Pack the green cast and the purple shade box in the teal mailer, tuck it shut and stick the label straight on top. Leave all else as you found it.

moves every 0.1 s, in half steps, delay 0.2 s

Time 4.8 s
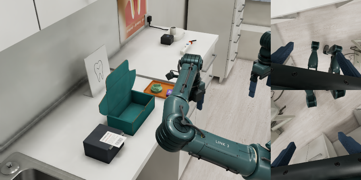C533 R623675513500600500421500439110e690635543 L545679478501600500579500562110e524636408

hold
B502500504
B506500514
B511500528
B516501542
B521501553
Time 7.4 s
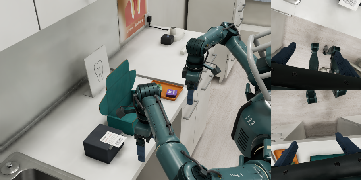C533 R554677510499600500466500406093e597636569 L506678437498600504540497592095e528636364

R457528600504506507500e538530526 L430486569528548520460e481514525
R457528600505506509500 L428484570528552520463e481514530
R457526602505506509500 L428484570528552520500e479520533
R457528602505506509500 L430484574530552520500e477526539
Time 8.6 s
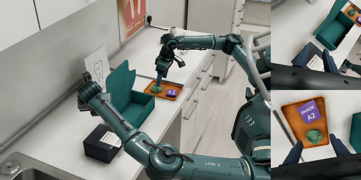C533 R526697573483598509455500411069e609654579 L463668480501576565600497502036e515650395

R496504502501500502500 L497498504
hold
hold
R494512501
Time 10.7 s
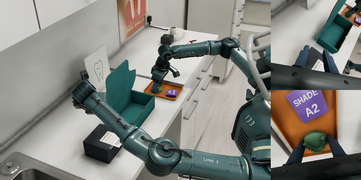C533 R522711577481598509454500411057e607659579 L461667482503573568600500496036e515651401

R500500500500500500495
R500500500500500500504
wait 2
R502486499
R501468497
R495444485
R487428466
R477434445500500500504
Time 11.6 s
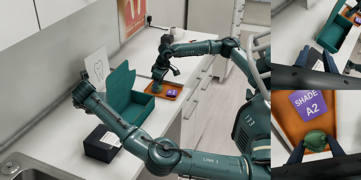C533 R522708577481598509454500411056e607658579 L461667482503573568600500496036e515651401

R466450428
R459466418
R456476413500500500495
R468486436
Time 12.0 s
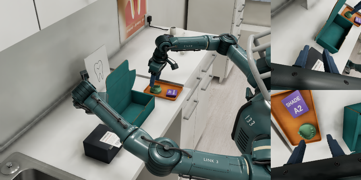C533 R517695566481598509454500411051e600652576 L461667482503573568600500496036e515651401

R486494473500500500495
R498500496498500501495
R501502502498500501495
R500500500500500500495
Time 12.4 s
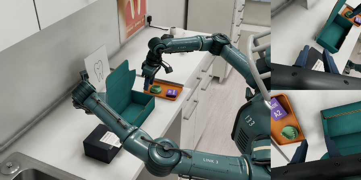C533 R511691553482598510454500411044e591650571 L461667482503573568600500496036e515651401

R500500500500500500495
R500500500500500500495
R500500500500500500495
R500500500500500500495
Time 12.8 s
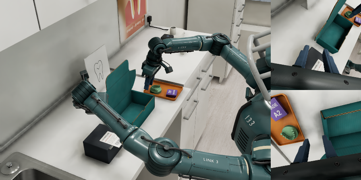C533 R511691553481598509454500411034e591650571 L461667482503573568600500496036e515651401

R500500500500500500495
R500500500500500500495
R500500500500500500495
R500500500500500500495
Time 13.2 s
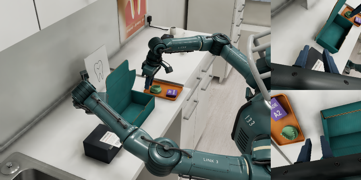C533 R511691553481598509454500411024e591650571 L461667482503573568600500496036e515651401

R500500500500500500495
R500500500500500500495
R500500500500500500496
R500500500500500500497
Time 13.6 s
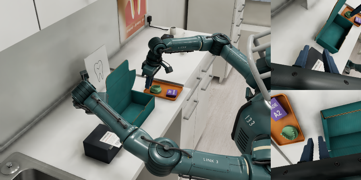C533 R511691553481598509454500411014e591650571 L461667482503573568600500496036e515651401

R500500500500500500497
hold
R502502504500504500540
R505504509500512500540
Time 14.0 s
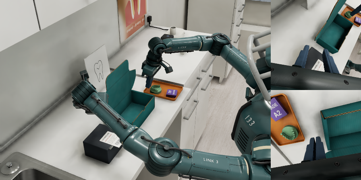C533 R511691553481598509454500411003e591650571 L461667482503573568600500496036e515651401

R509506518500524500540
R515506526500538500540
R520504535500550500540
R522504538500556500538
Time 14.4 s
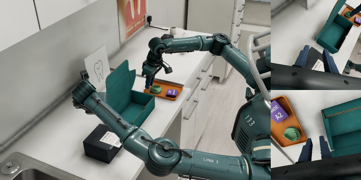C533 R512692555483598511446500416024e592650571 L461667482503573568600500496036e515651401

R522504538502558499500
R523504537503558501500
R524508539501558502500
R522516538500556500500
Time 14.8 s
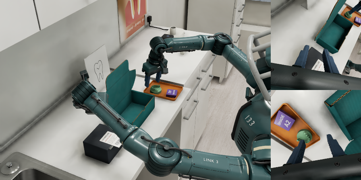C533 R516693563489598517417500444060e594650573 L461667482503573568600500496036e515651401

R516522532500544500500
R509526522502526499500
R505522513502512499500
R502512504500504500500
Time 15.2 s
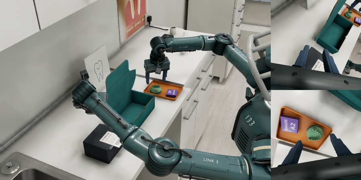C533 R521696571496598520402500481071e596652574 L461667482503573568600500496036e515651401

hold
hold
hold
R498510501500508500500e496496497
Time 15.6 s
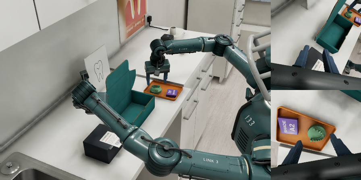C533 R521699572497598521401500486071e596653574 L461667482503573568600500496036e515651401

R496524504500514500500
R497542508500512500500
R499554512500508500500
R500546509
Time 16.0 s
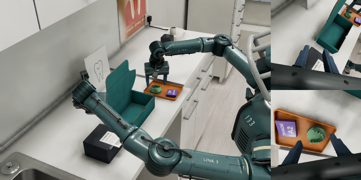C533 R521703573499598521400500493071e595653574 L461667482503573568600500496036e515651401

R499530507
R500516504
hold
hold
